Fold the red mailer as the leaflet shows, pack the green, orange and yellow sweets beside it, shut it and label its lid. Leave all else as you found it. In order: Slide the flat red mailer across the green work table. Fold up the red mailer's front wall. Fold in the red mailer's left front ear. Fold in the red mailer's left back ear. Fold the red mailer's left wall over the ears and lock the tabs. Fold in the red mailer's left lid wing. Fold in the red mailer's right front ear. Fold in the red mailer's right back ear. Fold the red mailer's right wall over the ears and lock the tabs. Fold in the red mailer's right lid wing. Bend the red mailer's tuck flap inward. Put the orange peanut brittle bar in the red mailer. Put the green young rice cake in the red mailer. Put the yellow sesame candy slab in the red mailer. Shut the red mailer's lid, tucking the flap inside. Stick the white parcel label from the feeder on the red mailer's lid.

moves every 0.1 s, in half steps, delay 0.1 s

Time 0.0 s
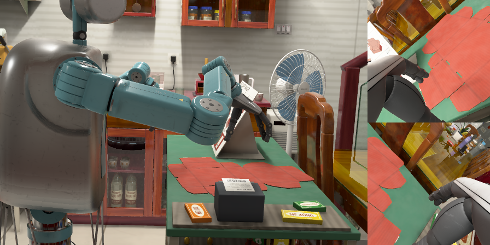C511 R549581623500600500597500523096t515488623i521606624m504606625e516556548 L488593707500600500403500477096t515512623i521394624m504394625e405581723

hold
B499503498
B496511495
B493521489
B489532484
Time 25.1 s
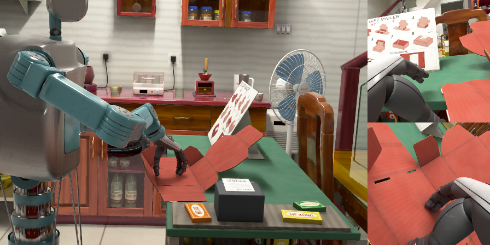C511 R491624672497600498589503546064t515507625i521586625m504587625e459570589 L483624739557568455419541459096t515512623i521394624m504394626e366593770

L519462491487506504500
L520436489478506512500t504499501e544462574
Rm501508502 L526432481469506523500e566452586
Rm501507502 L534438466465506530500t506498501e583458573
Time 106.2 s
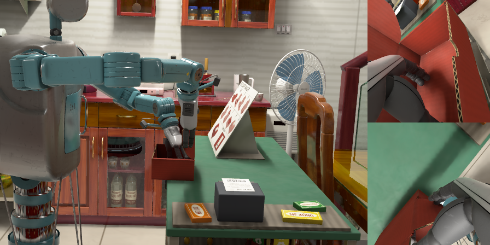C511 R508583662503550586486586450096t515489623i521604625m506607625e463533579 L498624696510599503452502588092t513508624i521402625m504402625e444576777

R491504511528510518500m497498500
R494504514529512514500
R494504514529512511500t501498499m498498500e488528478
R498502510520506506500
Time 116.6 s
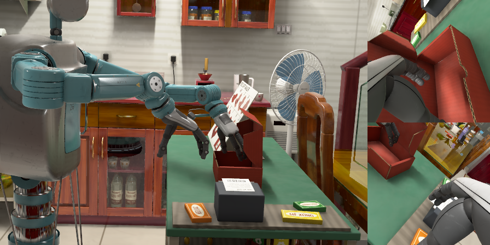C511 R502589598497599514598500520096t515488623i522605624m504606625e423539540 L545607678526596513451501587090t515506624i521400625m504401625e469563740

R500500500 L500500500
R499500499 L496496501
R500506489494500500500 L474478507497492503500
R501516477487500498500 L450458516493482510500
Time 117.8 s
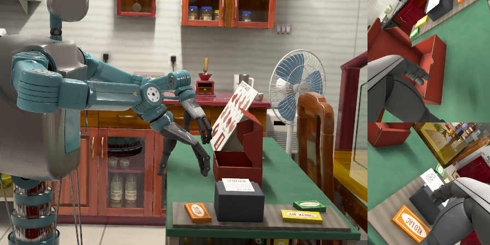C511 R503599583502600492598500519096t515488623i522605624m504606625e421541539 L510600704505600504437500578090t515506624i521400625m504401625e450566777

R504538483 L430508586494506508500
R503538486 L434508582494506508500
R502526490 L458506555
hold
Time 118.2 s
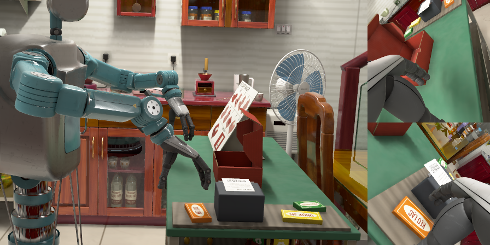C511 R504606580502600492598500519096t515488623i522605624m504606625e420543539 L497601720501600500440501580090t515506624i521400625m504401625e435561792

hold
hold
L500500500
R500500500
R500500500
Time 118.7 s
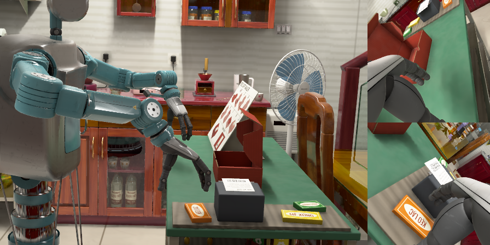C511 R504607580502600492598500519096t515488623i522605624m504606625e420543539 L497601720500600500440500580090t515506624i521400625m504401625e435561792

R499498501
R499498501
hold
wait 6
R507522507
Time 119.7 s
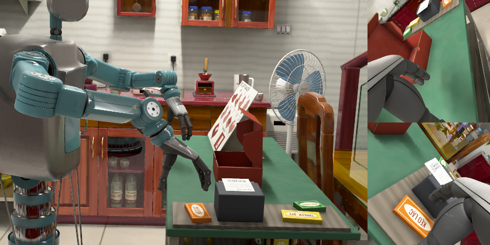C511 R504606580502600492598500519096t515488623i522605624m504606625e420543539 L497601720500600500440500580090t515506624i521400625m504401625e435561792

R516544515
R518554516500502500500
R514552515
R508544509
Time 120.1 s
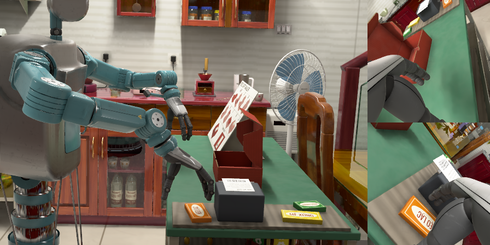C511 R507615583501600492598500518096t515488623i522605624m504606625e424546541 L497601720500600500440500580090t515506624i521400625m504401625e435561792

R503536503e512508508
R500522500
hold
hold
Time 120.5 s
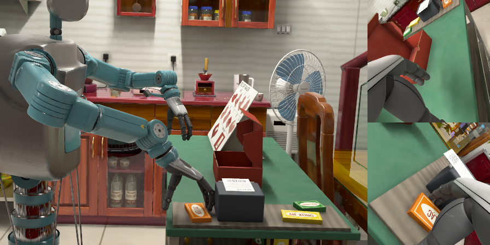C511 R507621584501600492598500518096t515488623i522605624m504606625e427548543 L497601720500600500440500580090t515506624i521400625m504401625e435561792

hold
R500500497t500503501i500499501m500499500
R500500489t500510502i500490502m500495500
R502500479
R504498472i500494501m500495500
R502498473t500504500i499503500m500495500
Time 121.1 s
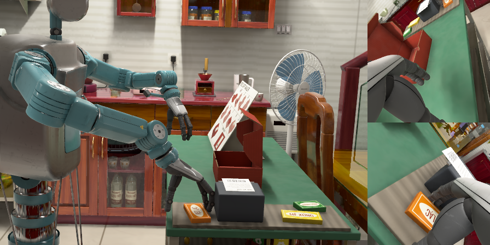C511 R508621581501600492598500518088t515496625i522597626m504602625e426548542 L497601720500600500440500580090t515506624i521400625m504401625e435561792

R502500485t500503500m500495500
Rt500503500m500495500
R501502499t500503500m500495500
R503500500t500503500m500495500
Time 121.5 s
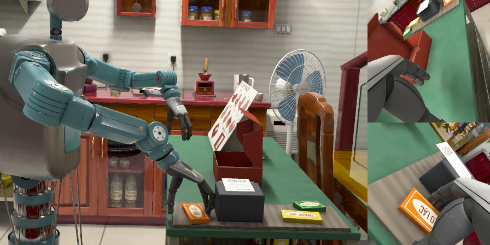C511 R508621578502600492598500518084t515500625i521601626m504597625e425547542 L497601720500600500440500580090t515506624i521400625m504401625e435561792

Rt500503500m501500500
R503500500t500503500m500502500
Rt500503500
Rt500503500
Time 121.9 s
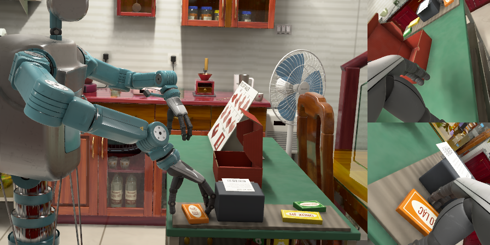C511 R509621578502600492598500518080t515503625i521601626m504595625e426548542 L497601720500600500440500580090t515506624i521400625m504401625e435561792

R501500501t500503500
Rt500503500
R503500500
R503500500t500503500
hold
Rt500502500
Rt500502500
Rt500502500
